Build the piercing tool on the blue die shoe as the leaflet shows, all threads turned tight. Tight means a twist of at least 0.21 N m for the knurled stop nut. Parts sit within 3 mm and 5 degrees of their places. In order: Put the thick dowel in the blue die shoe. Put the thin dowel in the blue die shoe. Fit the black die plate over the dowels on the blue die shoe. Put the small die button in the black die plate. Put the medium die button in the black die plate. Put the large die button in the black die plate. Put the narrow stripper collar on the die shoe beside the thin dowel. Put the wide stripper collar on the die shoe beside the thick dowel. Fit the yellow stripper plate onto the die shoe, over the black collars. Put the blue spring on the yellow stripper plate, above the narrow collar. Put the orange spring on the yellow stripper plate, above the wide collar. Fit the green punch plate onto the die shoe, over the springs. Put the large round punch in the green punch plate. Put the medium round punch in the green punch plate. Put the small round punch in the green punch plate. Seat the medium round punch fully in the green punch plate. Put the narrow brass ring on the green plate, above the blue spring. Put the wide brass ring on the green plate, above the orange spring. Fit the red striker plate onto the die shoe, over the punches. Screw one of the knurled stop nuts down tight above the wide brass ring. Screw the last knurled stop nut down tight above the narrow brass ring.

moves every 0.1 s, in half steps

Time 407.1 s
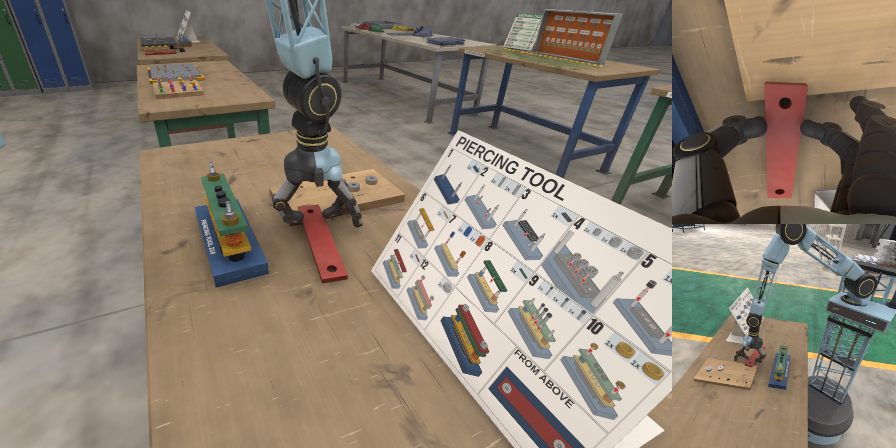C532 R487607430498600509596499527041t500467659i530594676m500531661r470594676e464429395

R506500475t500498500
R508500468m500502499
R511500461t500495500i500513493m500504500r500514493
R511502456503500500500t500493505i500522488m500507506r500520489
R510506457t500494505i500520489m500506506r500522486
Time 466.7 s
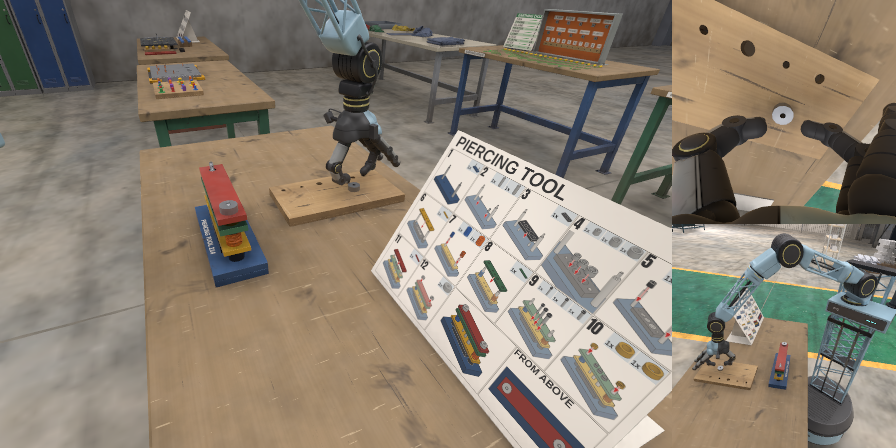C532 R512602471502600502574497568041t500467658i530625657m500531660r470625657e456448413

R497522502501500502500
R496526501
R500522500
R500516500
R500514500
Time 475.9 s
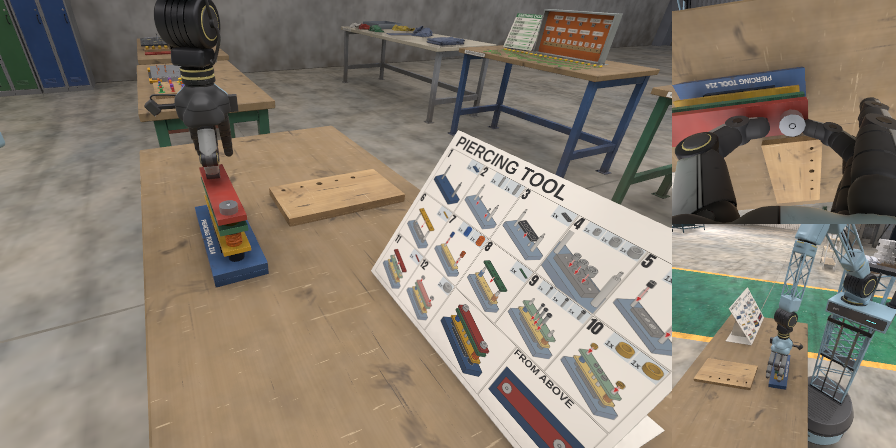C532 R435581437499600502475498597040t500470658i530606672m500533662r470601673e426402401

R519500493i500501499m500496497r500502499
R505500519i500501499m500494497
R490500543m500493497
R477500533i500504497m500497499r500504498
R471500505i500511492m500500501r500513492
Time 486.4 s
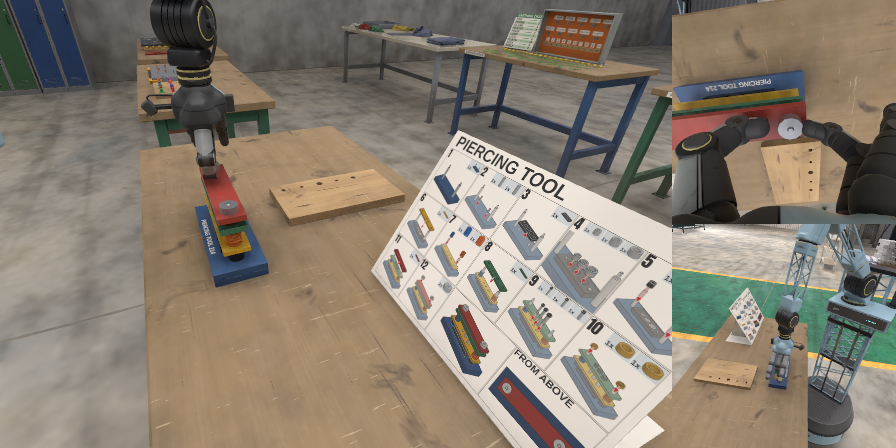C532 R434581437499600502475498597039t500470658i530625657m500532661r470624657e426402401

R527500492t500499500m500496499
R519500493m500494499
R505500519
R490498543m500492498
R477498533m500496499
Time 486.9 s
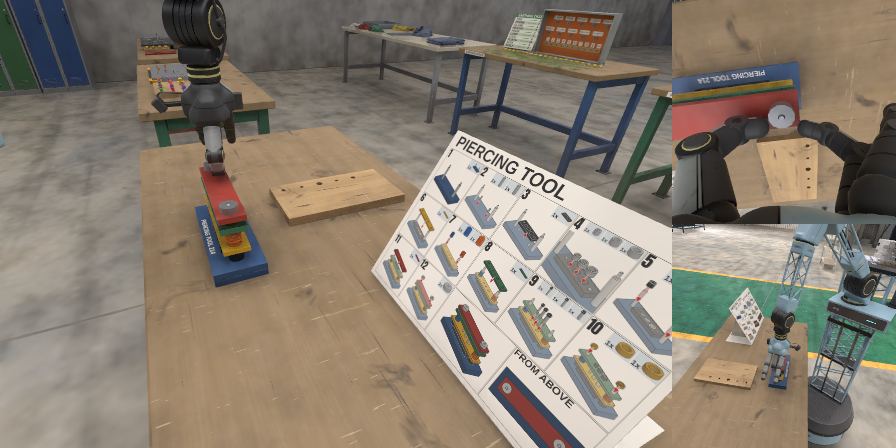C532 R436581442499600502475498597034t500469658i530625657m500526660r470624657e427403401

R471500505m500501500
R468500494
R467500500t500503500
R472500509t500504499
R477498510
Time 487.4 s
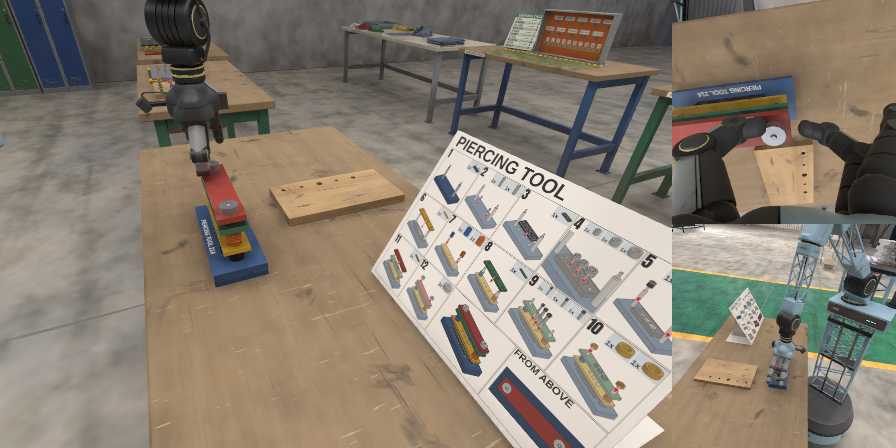C532 R428581442499600502475498597039t500466659i530625657m500528660r470624657e422403403

R497500482t500505498
R515500458t500506498
R526500468t500503499
R528500494t500500501
R528502504t500498501
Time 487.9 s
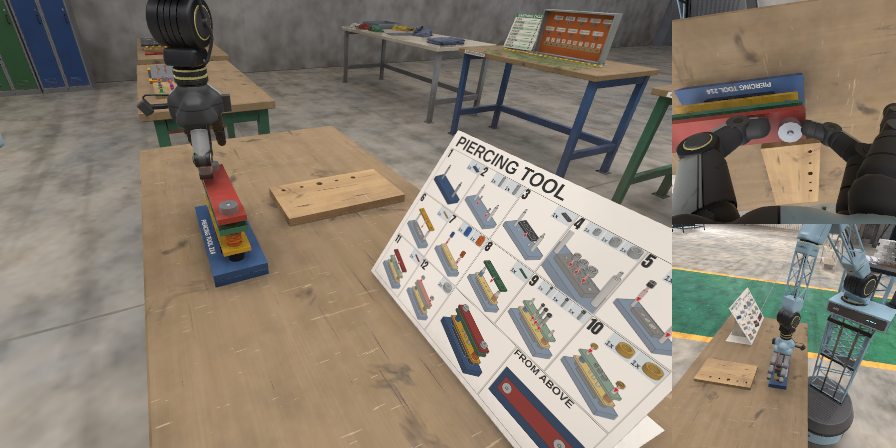C532 R432581437499600502475498597037t500471658i530625657m500531661r470624657e425402401

R530502500
R528500491m500496499
R519500493
R505500519m500493498
R490500543m500493498
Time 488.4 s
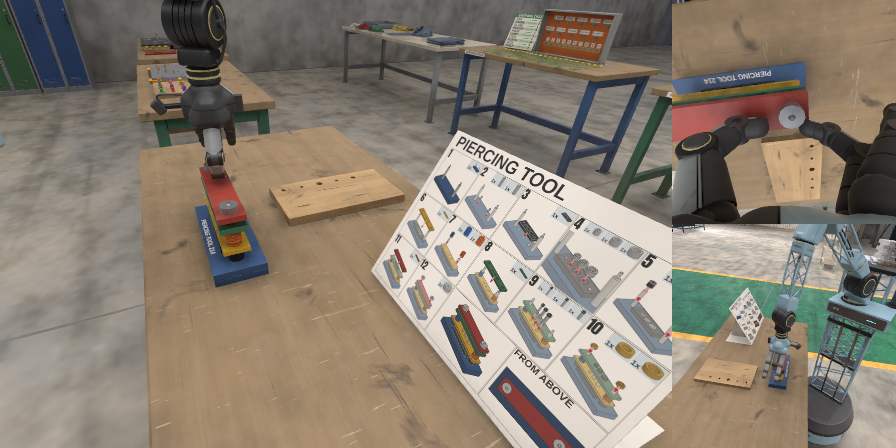C532 R437581439499600502475498597036t500469658i530625657m500528660r470624657e428403400

R477500533m500497499
R471500505m500501500
R468498494t500502499
R467498500
R472500509t500504498
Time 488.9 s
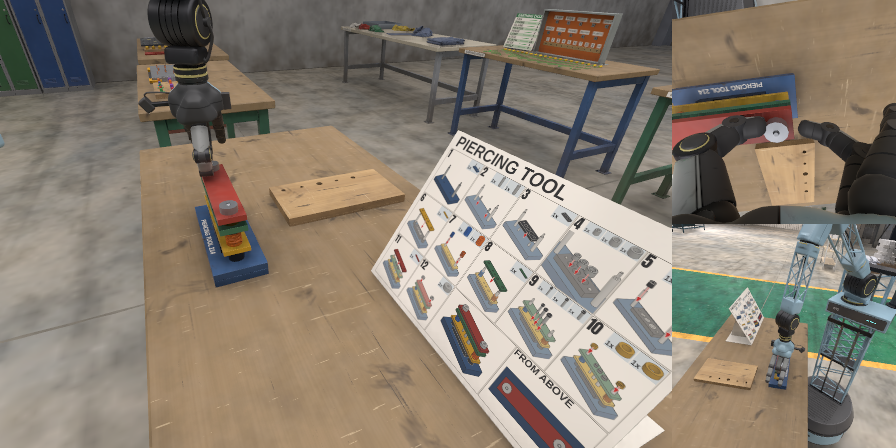C532 R429581441499600502475498597039t500466659i530625657m500528660r470624657e423403402

R477500510
R494500495t500506498
R511500479
R525498483t500505498
R529498495t500501500
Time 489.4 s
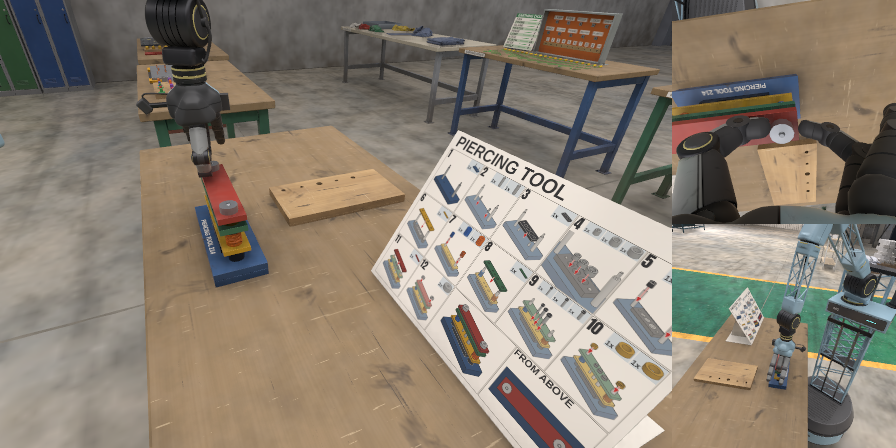C532 R431581439499600502475498597033t500471657i530625657m500528660r470624657e423402402

R517500502t500499500
Rt500498501
R500500500
hold
hold
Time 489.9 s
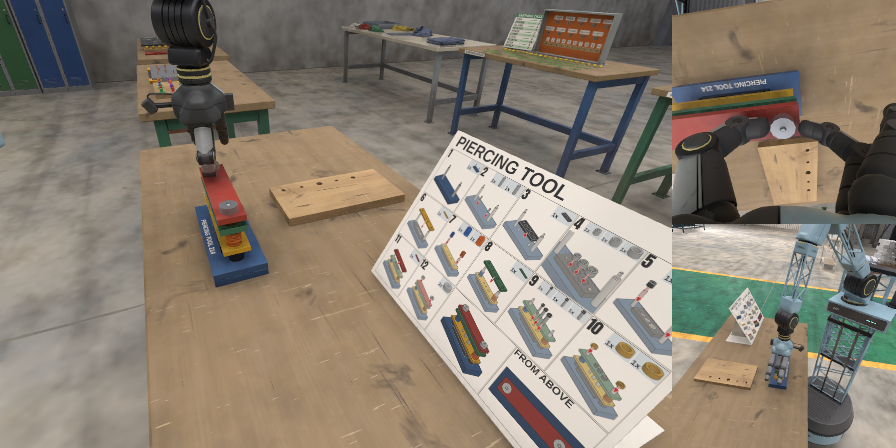C532 R432581439499600502475498597035t500470658i530625657m500528660r470624657e425403402

R493500498t500499500
R485500494
R485500484
R493500478
R507500487
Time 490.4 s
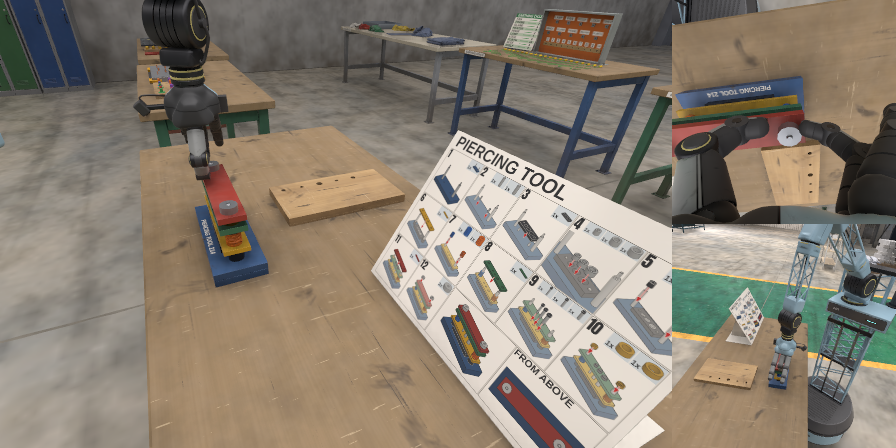C532 R430581436499600502475498597037t500469658i530625657m500530660r470624657e423402401

R521500501
R528500504m500498500
R530500500
R527500492m500495499
R519502493
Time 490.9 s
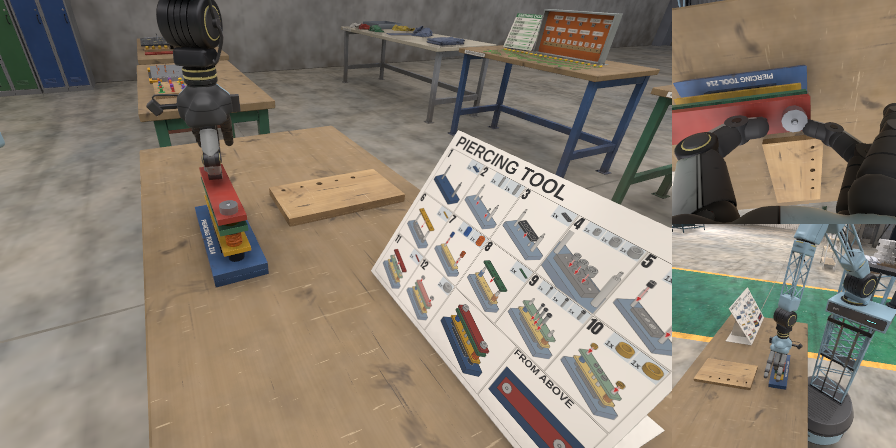C532 R436581437499600502475498597041t500469658i530625657m500533661r470624657e428402400

R506500518m500492498
R492500542
R479500531m500496499
R471500505m500501500
R469498496
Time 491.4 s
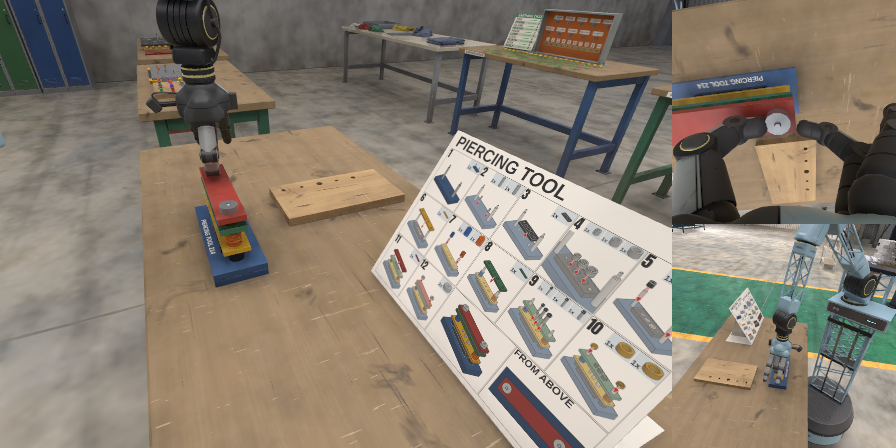C532 R433581441499600502475498597036t500467659i530625657m500527660r470624657e426403402

R468498502t500503499m500502500
R470500510
R477500510m500501500
R498500484t500506498
R515500458t500506498
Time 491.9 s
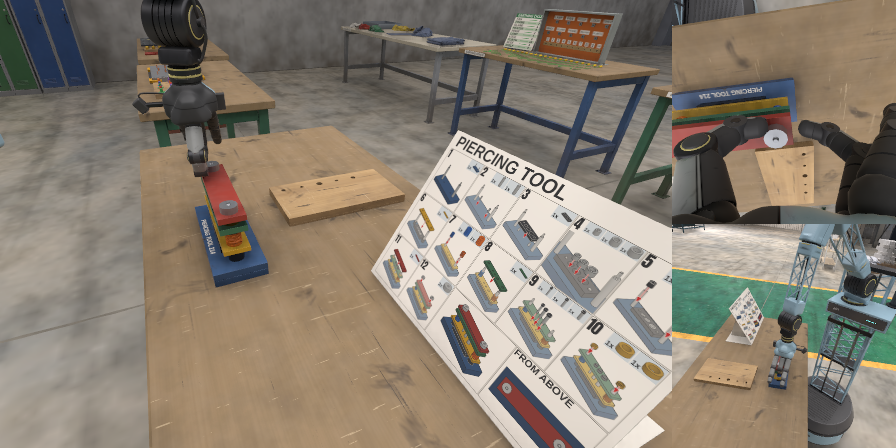C532 R428581439499600502475498597036t500469658i530625657m500528660r470624657e421402403

R527500466t500503499
R529500492t500500501
R528502504t500499501
R530502500m500496499
R527500492t500499500
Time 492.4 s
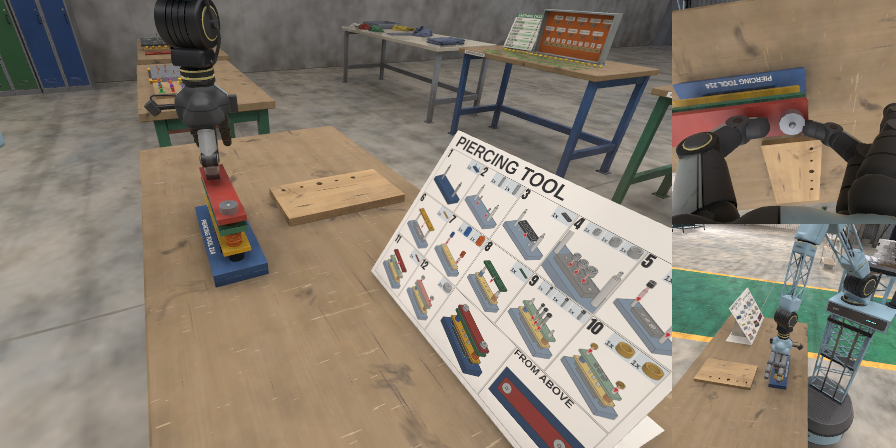C532 R435581437499600502475498597039t500470658i530625657m500533661r470624657e427402400

R519500493m500494499
R505500519m500493498
R490498543m500492498
R477498533m500496499
R471500505m500501500
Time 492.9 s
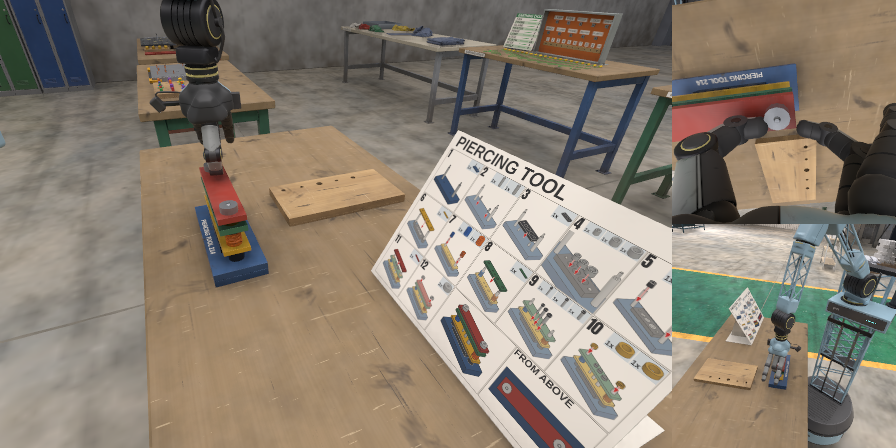C532 R434581442499600502475498597035t500467658i530625657m500526659r470624657e427404402

R468500494
R468500502
R470500510t500503499
R477500510t500504499
R497500482t500506498
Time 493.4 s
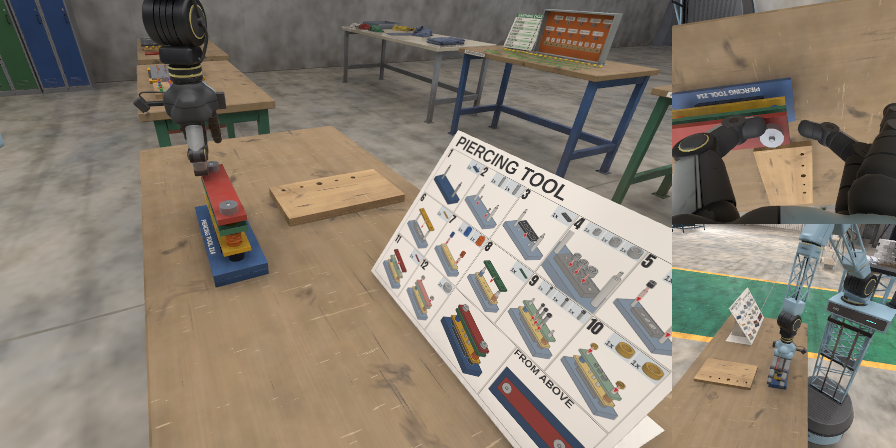C532 R427581441499600502475498597038t500467659i530625657m500528660r470624657e421403403

R515500458t500506498
R527500466t500503499
R529500492t500499500
R528502504
R530502500
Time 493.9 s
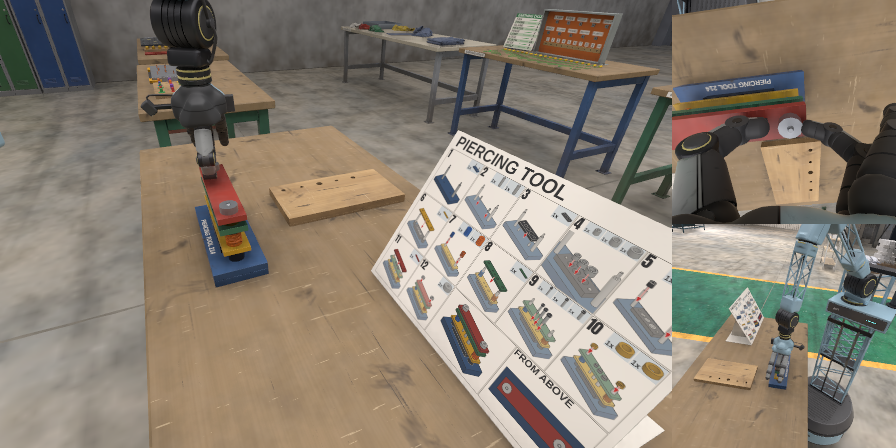C532 R434581437499600502475498597039t500470658i530625657m500532660r470624657e426402401

R527500492
R519500493m500495499
R505500519m500493499
R490500543m500492498
R477498533m500496499
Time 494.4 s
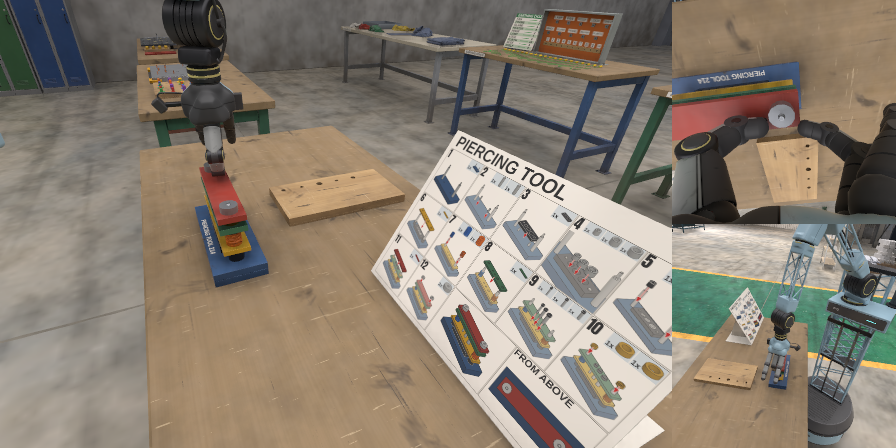C532 R435581442499600502475498597035t500469658i530625657m500527660r470624657e428404401

R471500505m500501500
R468498494t500502500
R467500500
R472500509t500504499
R479500509
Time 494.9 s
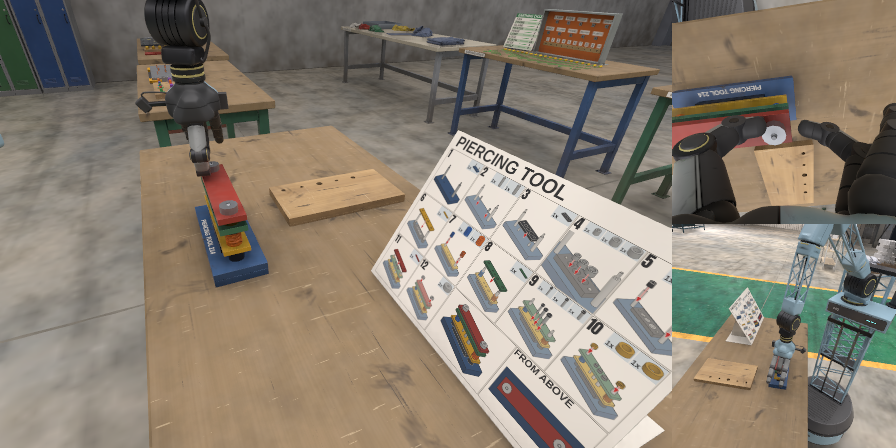C532 R428581441499600502475498597039t500466659i530625657m500528660r470624657e422403403

R498500484t500506498
R515500458
R526500468t500503499
R528500494t500499500
R528502504
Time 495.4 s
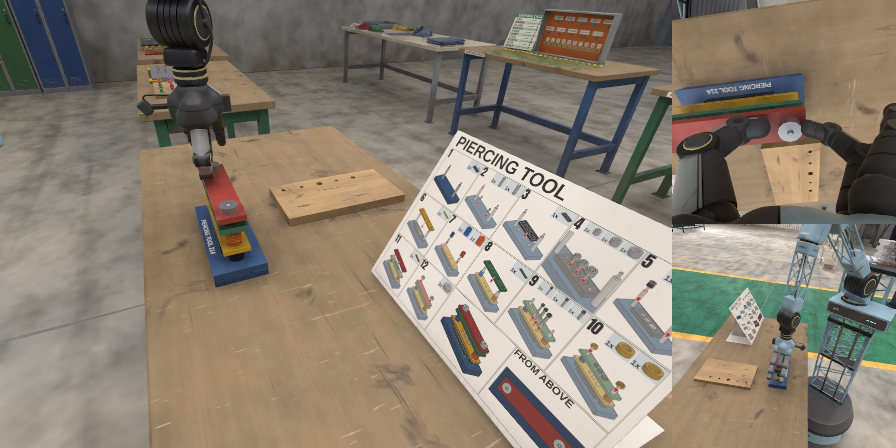C532 R432581437499600502475498597038t500471657i530625657m500531661r470624657e425402401

R530502500
R528500491m500495499
R519500493
R505500519m500493498
R492500542m500491497
